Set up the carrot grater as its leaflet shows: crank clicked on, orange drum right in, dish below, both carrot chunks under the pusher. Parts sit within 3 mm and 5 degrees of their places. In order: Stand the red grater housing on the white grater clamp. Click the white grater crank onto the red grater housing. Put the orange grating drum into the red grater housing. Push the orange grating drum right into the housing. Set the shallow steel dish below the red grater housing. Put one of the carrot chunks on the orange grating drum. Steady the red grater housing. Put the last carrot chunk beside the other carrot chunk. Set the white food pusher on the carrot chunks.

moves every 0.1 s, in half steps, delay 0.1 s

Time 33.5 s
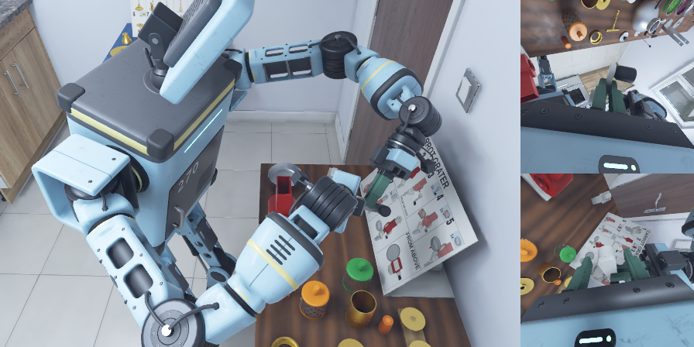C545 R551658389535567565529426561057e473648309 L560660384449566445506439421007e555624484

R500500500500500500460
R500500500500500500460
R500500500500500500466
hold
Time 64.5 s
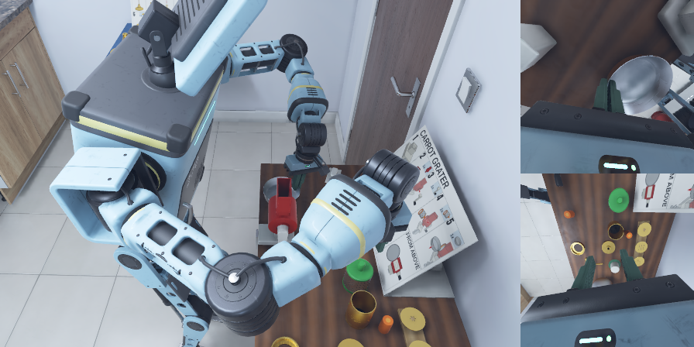C545 R558669363500600500598500517045e497631317 L531735464484599493411483458003e528654539

L493530462498490501500
L497522477
hold
hold
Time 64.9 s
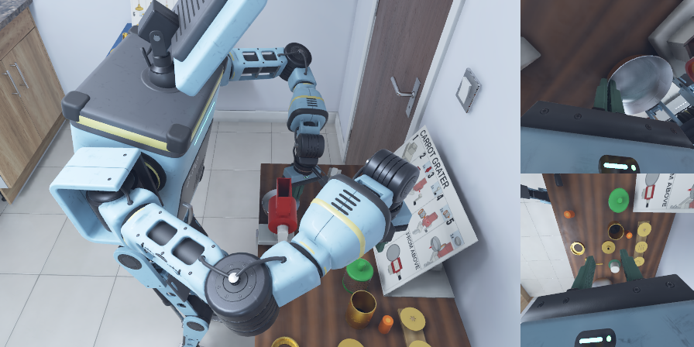C545 R558669363500600500598500517045e497631317 L530739458484598492413483454003e530657535

hold
hold
hold
L502508499
L501514497
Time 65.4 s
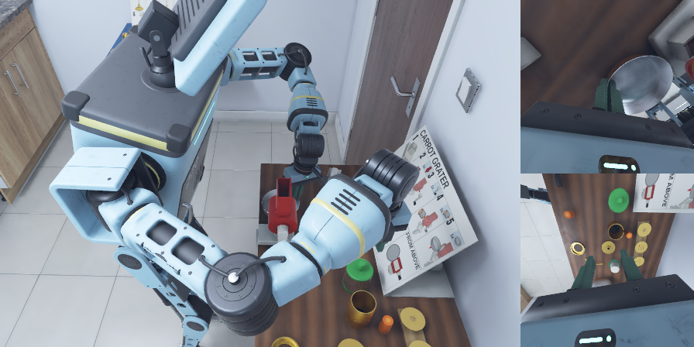C545 R557669363500600500598500517045e497631317 L531740459485598492413483454003e530657535

L499516498
L499512498500500500523
L499508498
hold
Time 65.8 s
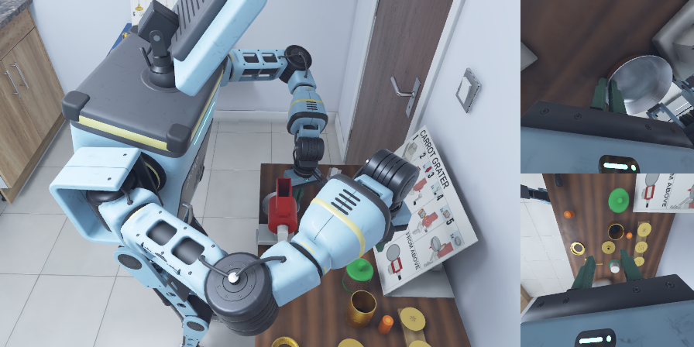C545 R557669363500600500598500517045e497631317 L531742458484598492413483454021e530659534

hold
hold
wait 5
R513522495500488500500 L504464505e501474508
R527546487500474500500 L509428507
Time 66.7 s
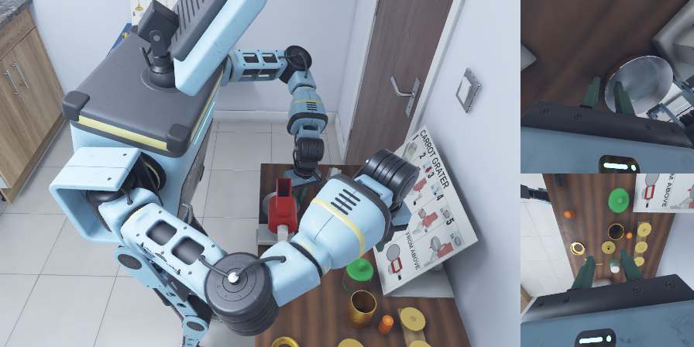C545 R558670363500600500598500518045e497631317 L530742458484598492413482454026e530659534

R536560483499468498500 L514406509501500497500
R540564482497464499500 L513400512503500497500
R542564481498462501500 L514394514502500495500
R542566481500462500500 L514394514504500494503e492440518
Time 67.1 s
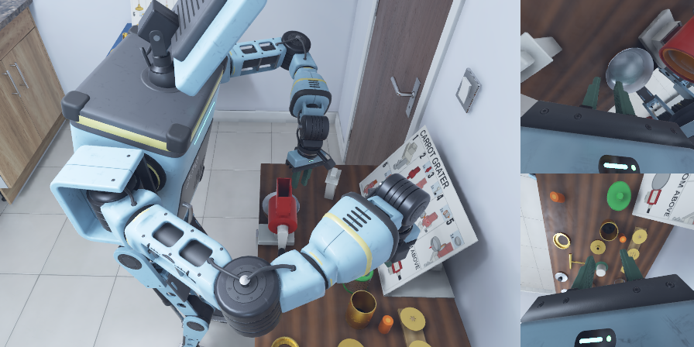C545 R567685359500600500589500546045e500638321 L534718461487599493413486454026e529646539

R541566479499462498500 L515394516506500493500e491438516
R541566479499462498500 L515394516505500491504e490442513
R540570482500462500500 L513394516503500492500e487448511
R539572484499464498500 L515394516504500494505e488448507
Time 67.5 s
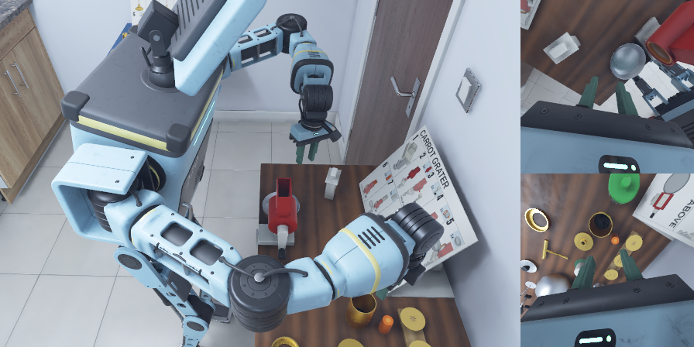C545 R575697355500600500575500566045e503643324 L537698464493600496412492453033e527636542

R528566489499476498500 L515396516506500493500
R512556493500488500500 L514400514505500491500
R503534497 L511416511504500494500
L507440508503500497500
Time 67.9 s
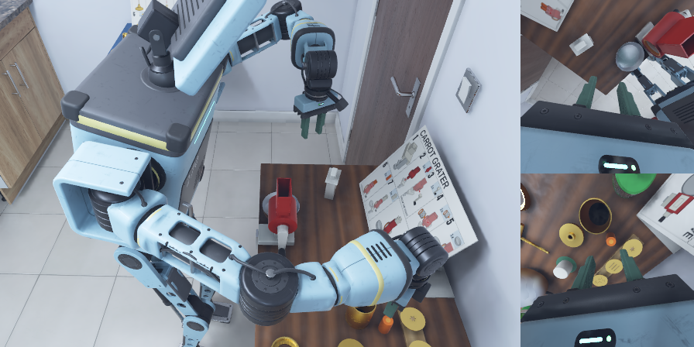C545 R580711353500600500564500577045e506650330 L540673467499600499412499453038e524624543

R500500500499500498500 L504468505
L501492502500500500503
hold
hold
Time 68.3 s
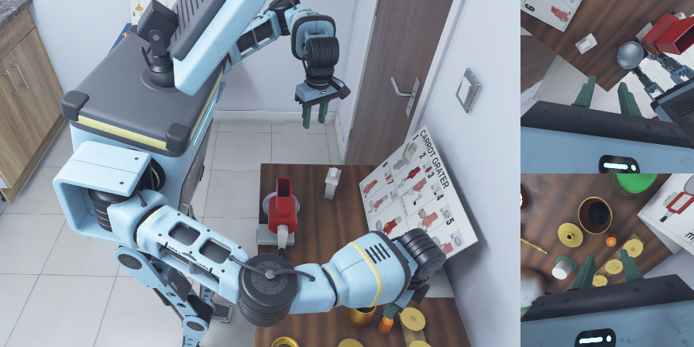C545 R580711353500600500563500577045e506650329 L541670468500600500412500453041e523622543

hold
R504524505 L500500500
R508552510
R506564510
R507558506
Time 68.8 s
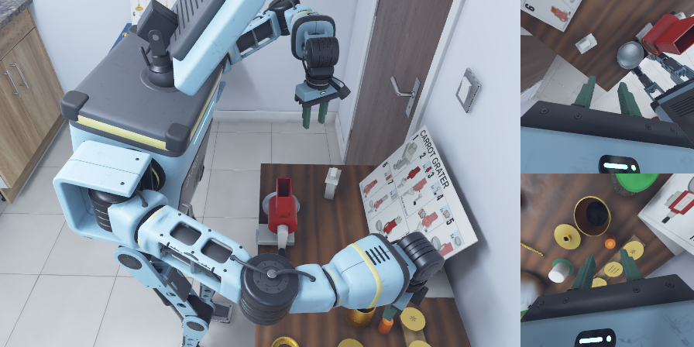C545 R581719354500600500564500577045e507655332 L541670468500600500412500453041e523622543

R503554503
R501554502
R501548502500498500500
R501540502
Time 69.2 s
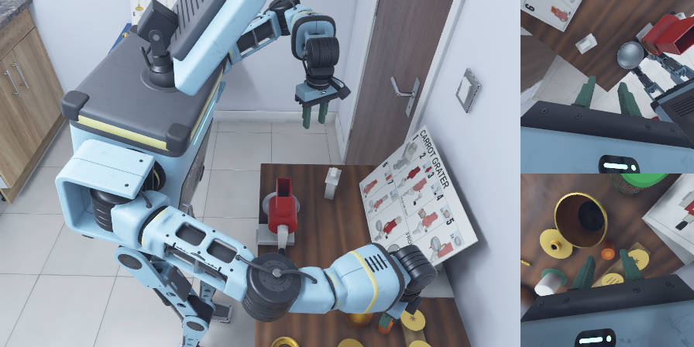C545 R581729355500600500564500577045e508659335 L541669468500600500412500453041e523622543

R500522500
hold
hold
R500500500500500500460
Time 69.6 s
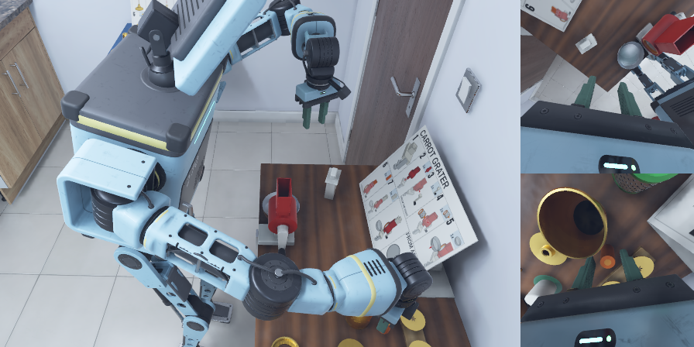C545 R581735355500600500563500578045e508662337 L541669468500600500412500453041e523622543

R502500499500500500460
R500500500500500500463
hold
R500494500
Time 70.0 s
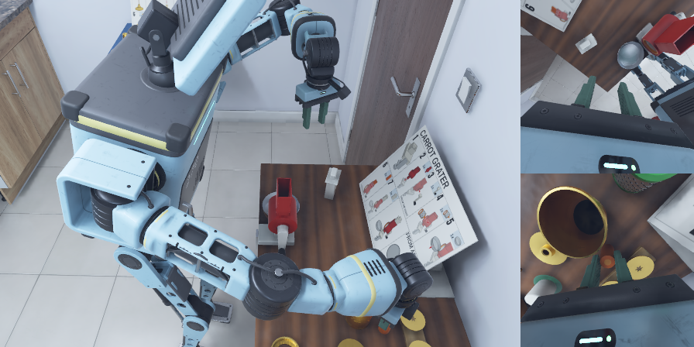C545 R581735355500600500563500578025e508662337 L541670468500600500412500453041e523622543

R501462504
R502430510500498500500
R503412533502494499500
R501412558503488501500
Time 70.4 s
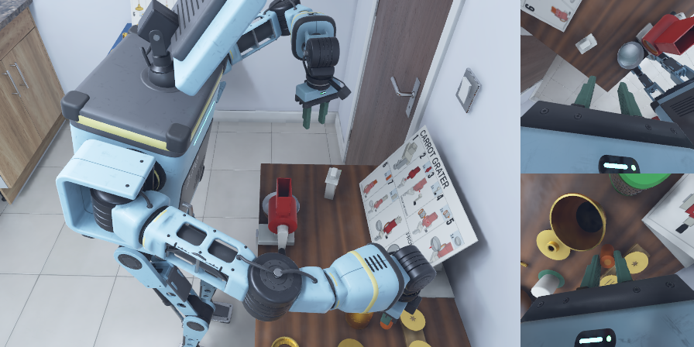C545 R582724357501600500562499578025e508656335 L541669468500600500412500453041e523622543

R490418573503484501500
R475428579504482500500
R458434577504480500500
R446436575504480500500
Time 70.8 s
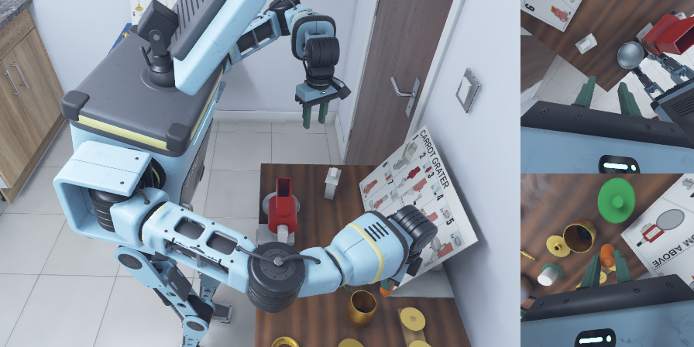C545 R578707373501600503552497585025e509648334 L541670468500600500412500453041e523622543

R439440574504482500500
R436444573504482500500
R434444572506482500500
R431444570506482500500
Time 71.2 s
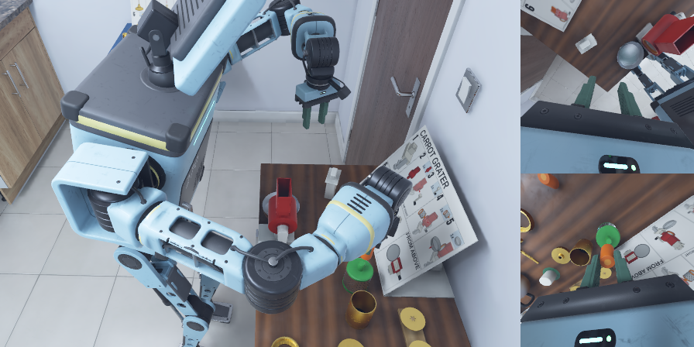C545 R565694388501600505539495592025e508644332 L541670468500600500412500453041e523622543

R427446570504480500500e501472502
R424450569504480500500
R422454568504482500500
R418456565504482500500
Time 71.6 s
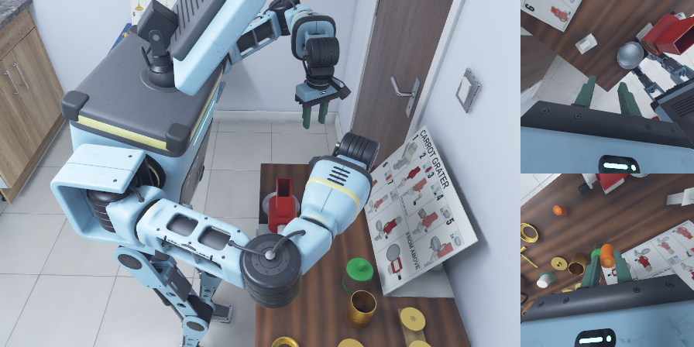C545 R549683403501600509525491596025e508638333 L541669468500600500412500453041e523622543

R414458560504482499500
R411462557506482498500
R411464557506482498500
R416474555504482500500
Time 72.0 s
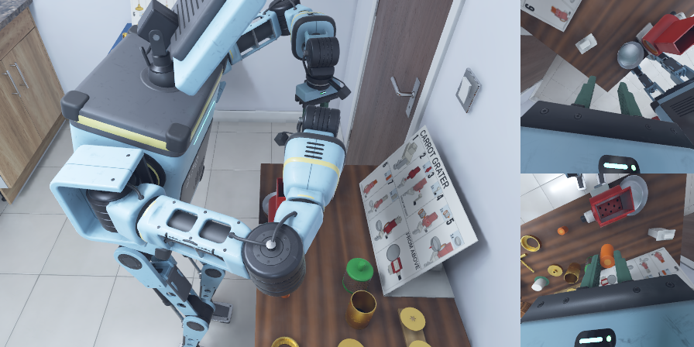C545 R530674416501599512512488599025e510634337 L541670468500600500412500453041e523622543

R440502543503486501500e510492524
R464526527
R486522512502498499500
R497508503
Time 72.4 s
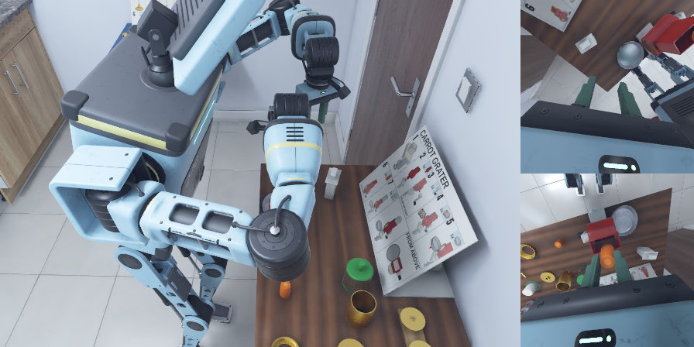C545 R518675424500599513504487599025e512634340 L541670468500600500412500453041e523622543

hold
hold
hold
R500514500499500503500
R499530498498498505500
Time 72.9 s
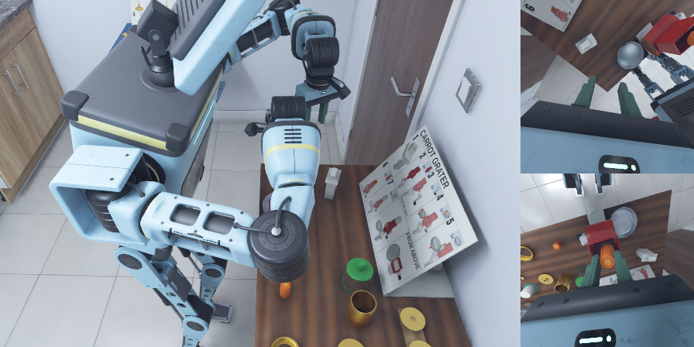C545 R518676424501599514504486599025e512635340 L541670468500600500412500453041e523622543

R500546500500498504500
R501556504501500502500
R500566504
R499568507
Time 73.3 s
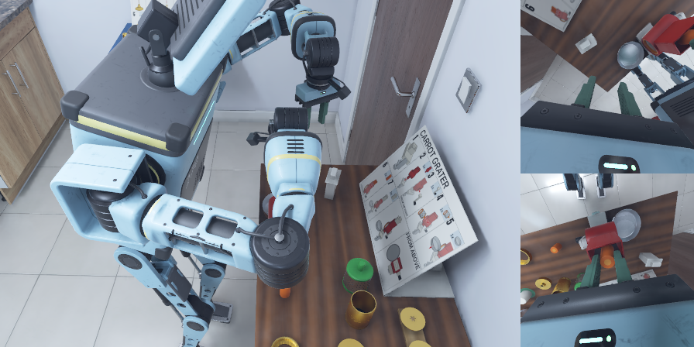C545 R518686424498599513504487599025e512642341 L541670468500600500412500453041e523622543

R501554508497500499500
R502536510496500500500
R501524513494500500500
R499516513494500500510
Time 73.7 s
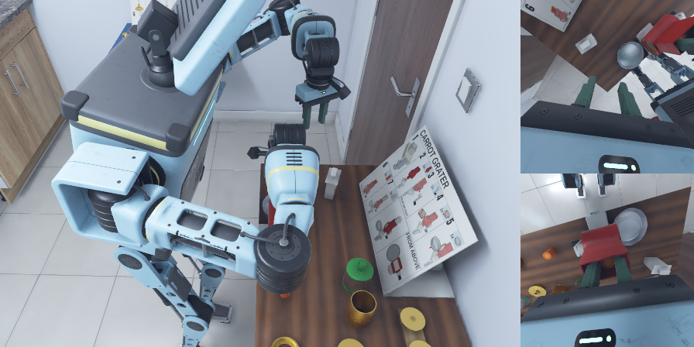C545 R518697426498599511504489599025e513647344 L541669468500600500412500453041e523622543

R499506509496500500505
hold
hold
hold
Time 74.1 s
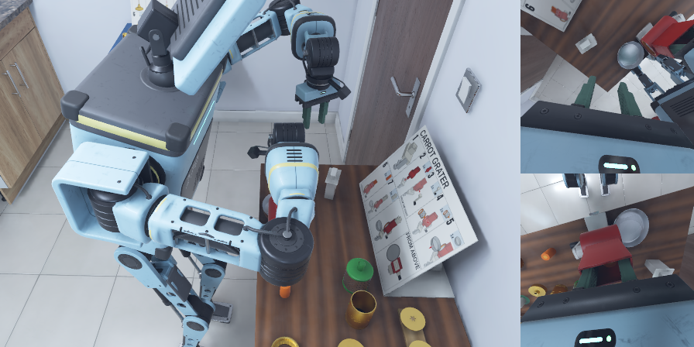C545 R518699428498600508504492600034e514647346 L541670468500600500412500453041e523622543

R500500500500500500495
R501498502
R500484500
R500464500
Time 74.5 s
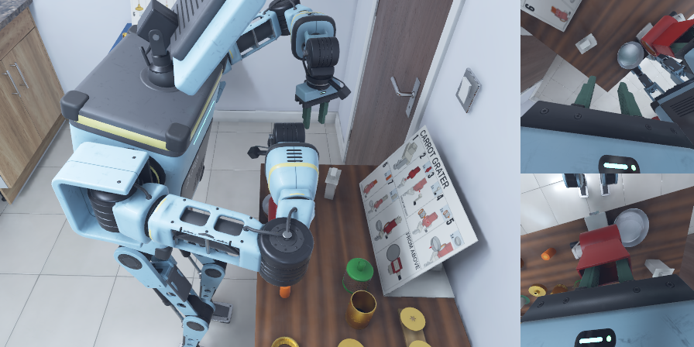C545 R518698428498600508504492600028e514646346 L541670468500600500412500453041e523622543

R499442498
R500432489497500499506
R501454454490500497500
R500492425483498496500
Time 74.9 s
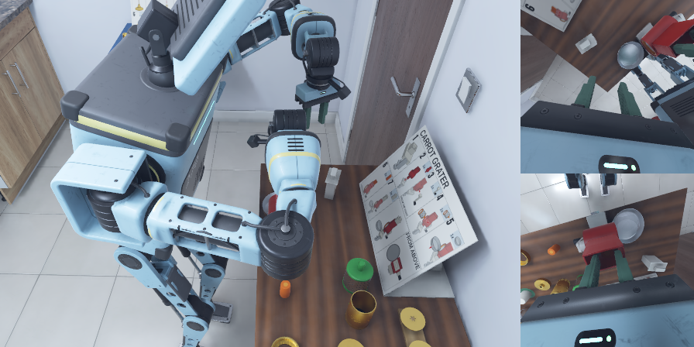C545 R518687427498600508504492600030e514640346 L541670468500600500412500453041e523622543

R498538441487498499500
R499568477
R501572497
R501558502499500498500e501524502
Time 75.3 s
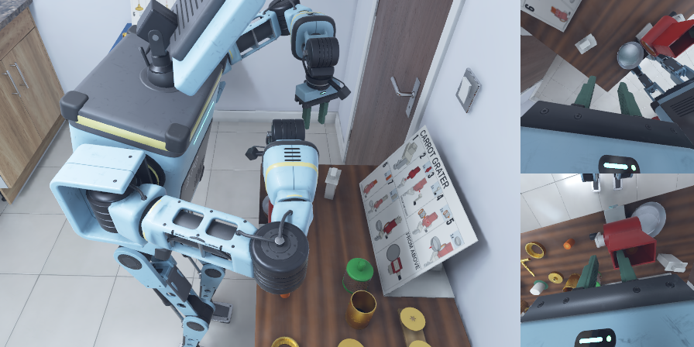C545 R518695416499600500503500600034e511644339 L541670468500600500412500453041e523622543

R500538506
R500520511
R501508513
R500502515
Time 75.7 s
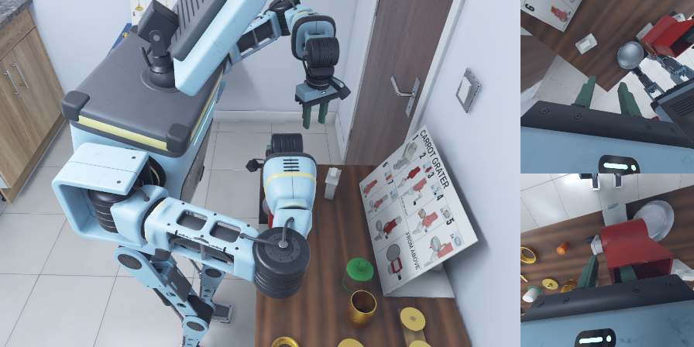C545 R518702418500600499503501600034e512646341 L541669468500600500412500453041e523622543

R499500513
R500494511
R501472504
R500446500500500500503
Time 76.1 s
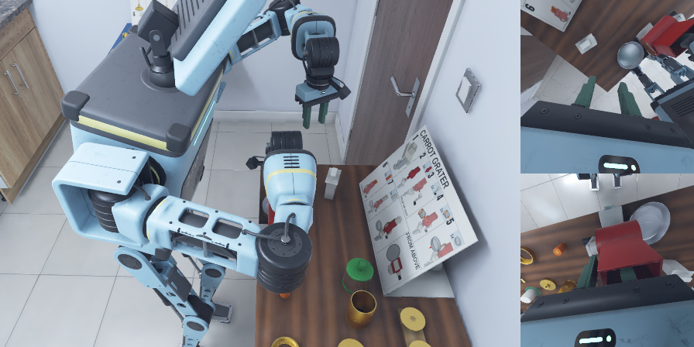C545 R518702420500600499503501600034e513646343 L541670468500600500412500453041e524622543

R500422500
R499408503500500500505
R499418509
R500442511
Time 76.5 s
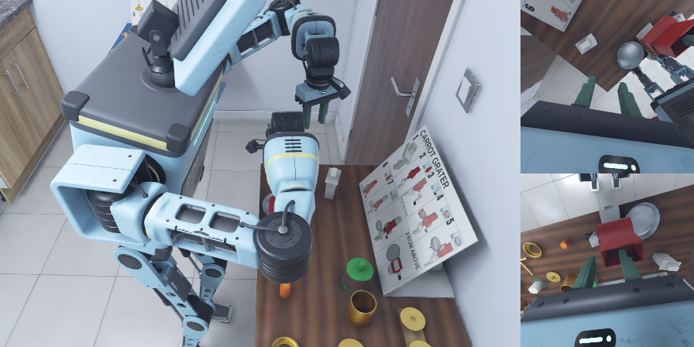C545 R518686420501600499503501600042e513638343 L541669468500600500412500453041e523622543

R501470508
hold
R500500500
hold
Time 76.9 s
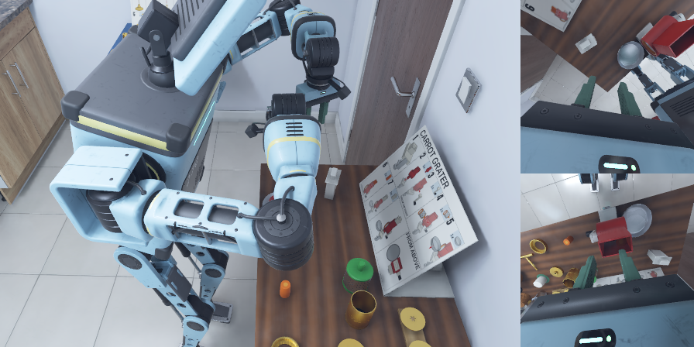C545 R518678422500600499503501600042e513633345 L541670468500600500412500453041e524622543

hold
R500506468500506500500
R501514433500512500500
R501522411501514502500
R501528405501516502500
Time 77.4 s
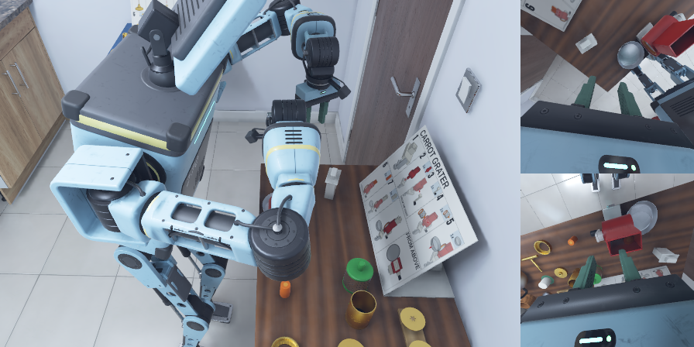C545 R518680413500600499508500600042e509636334 L541670468500600500412500453041e523622543

R499538406500518500500e448520413
R499548412500518500503
R500560418500516500500
R500568425500516500500
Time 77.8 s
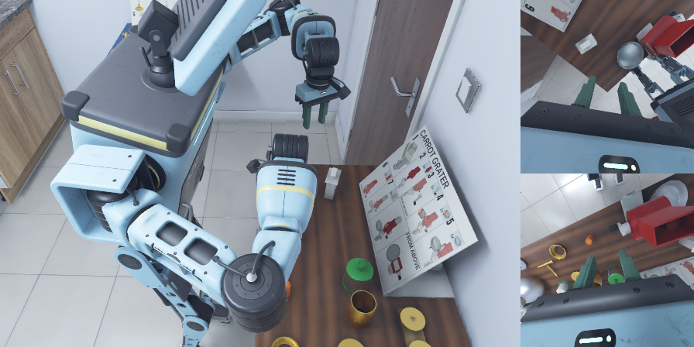C545 R518689393500600500521500598045e497642316 L541670468500600500412500453041e523622543

R499576434500516500500
R501578444498514501500
R500568463498510501500
R500552483
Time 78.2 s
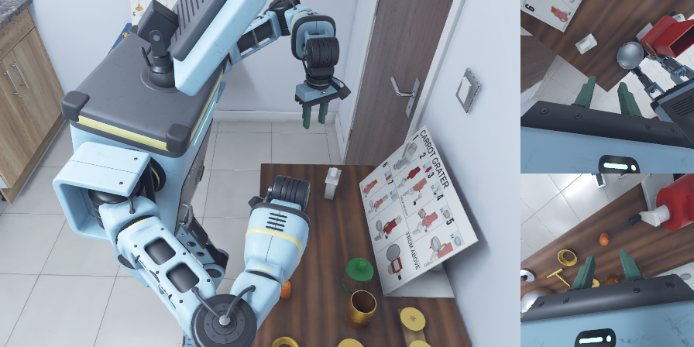C545 R518706379499600500532500595045e487650308 L541670468500600500412500453041e523622543

R500530494
hold
hold
hold
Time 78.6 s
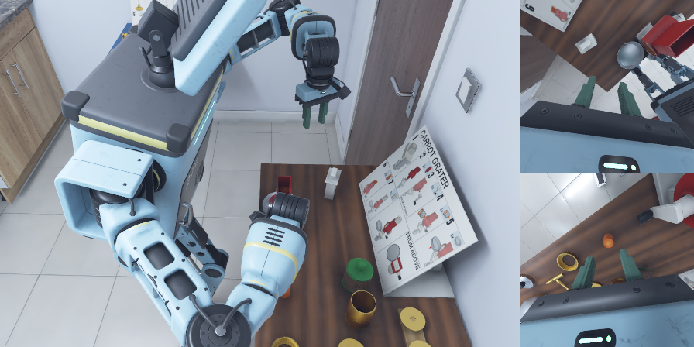C545 R518711378499600500533500594045e486652307 L541669468500600500412500453041e523622543

hold
R503528501
R504554500e500520504
R504566500e500526504
R504564500499500498500e500528504
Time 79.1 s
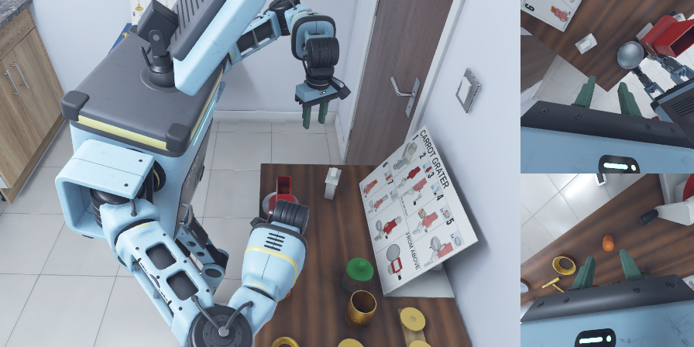C545 R519720378500600500533500594045e487656308 L541669468500600500412500453041e523622543

R501562502
R501554502
R500546500
R499538498
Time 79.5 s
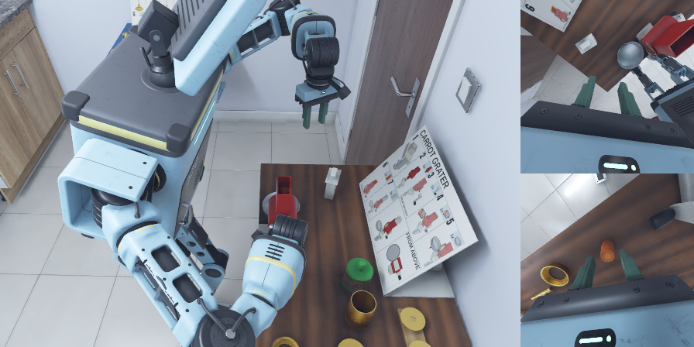C545 R519733378500600499533501594045e487662310 L541669468500600500412500453041e524622543

R499522498
hold
hold
R501500502502500499460
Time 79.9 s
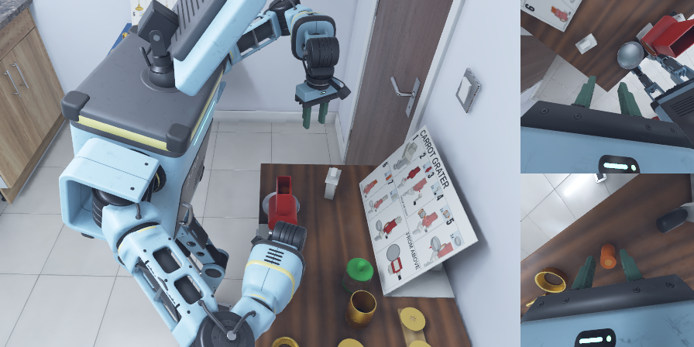C545 R519736378500600500533500594045e486664310 L541669468500600500412500453041e524622543

R500500500500500500460
R500500500500500500460
R500500500500500500471
R500494500
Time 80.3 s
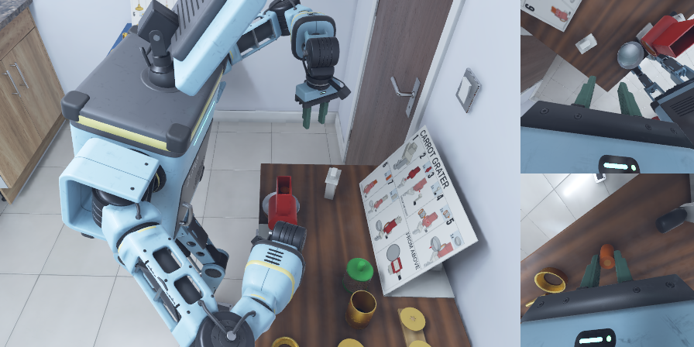C545 R519736378500600500533500594025e486664310 L541670468500600500412500453041e524622543

R500468500
R501436504
R499414513500498500500
R499406524500494500500
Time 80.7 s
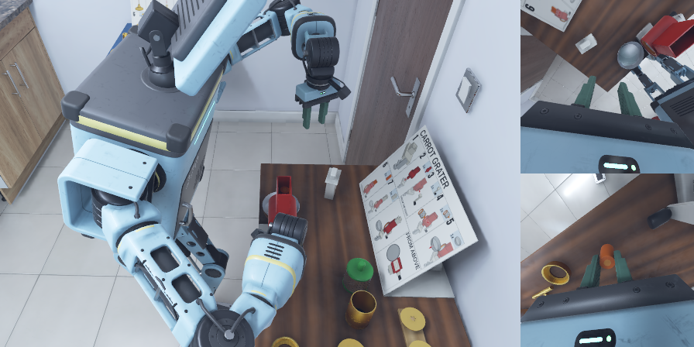C545 R519724379500600500532500595025e487658309 L541669468500600500412500453041e524622543

R500406532500490500500e529452514
R500406537500490500500e532450522
R500406539501490502500e534452525
R501406540501488502500e533452530
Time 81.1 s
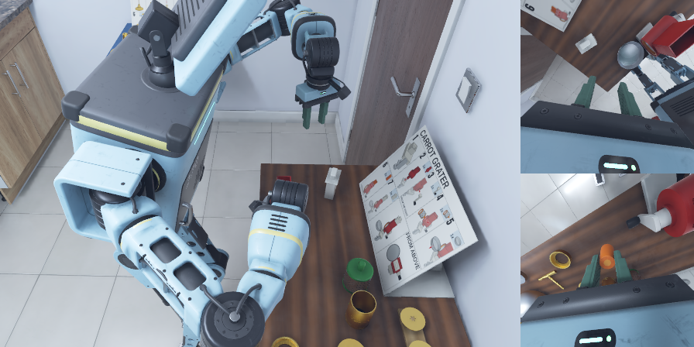C545 R519703387501600500525500597025e494648313 L541669468500600500412500453041e524622543

R499410541500488500500
R499408546500490500500
R499414552501490502500
R500420560500488500500
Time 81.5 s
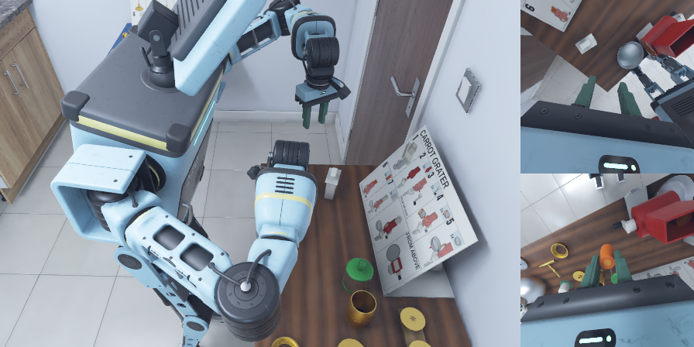C545 R519685395500600500518500598025e499640319 L541670468500600500412500453041e524622543

R498434572500488500500
R498448582500488500500
R500468591500488500500e538470584
R499488589500490500500e533480584
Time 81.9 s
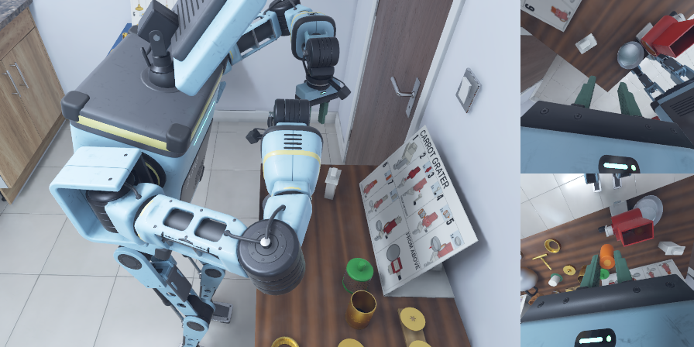C545 R519671414500600500508500600025e510630338 L541670468500600500412500453041e523622543

R499514563502494499500e523500558
R500532532502496499500
R500524511
hold
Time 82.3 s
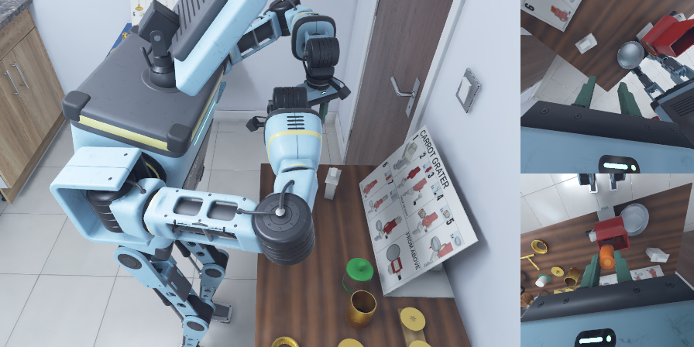C545 R519675423500600500504500600025e513630346 L541670468500600500412500453041e524622543

hold
hold
hold
R500500500
hold
